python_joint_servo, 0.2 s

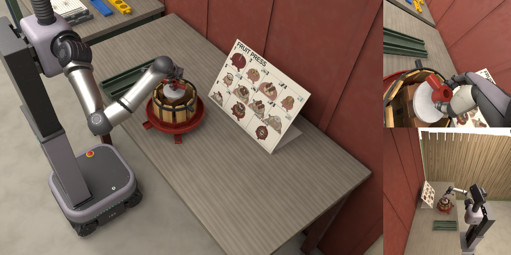R joints 145 118 54 120 -90 -79 -20, 372 -352 213, 0 1 -100, 87 49 0, 27, tips 12 20 104, 20 60 105, 5 59 105, -8 36 47. Torso joints 825. Base. Camera -226 -1277 1245, 38 52 -77, 80 -59 0
arm.servo_j([2.528, 2.052, 0.936, 2.095, -1.567, -1.374, -0.348])
arm.gripper.move(0.027)
arm.move_thumb(0.012, 0.020, 0.104)
arm.move_index(0.020, 0.060, 0.105)
arm.move_middle(0.005, 0.059, 0.105)
arm.move_ring(-0.008, 0.036, 0.047)
torso.move(0.825)
base.move(0.000, 0.000, 0.000)

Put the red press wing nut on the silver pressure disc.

arm.servo_j([2.527, 2.055, 0.938, 2.095, -1.567, -1.376, -0.351])
arm.gripper.move(0.028)
arm.move_thumb(0.012, 0.019, 0.104)
arm.move_index(0.020, 0.062, 0.105)
arm.move_middle(0.005, 0.060, 0.105)
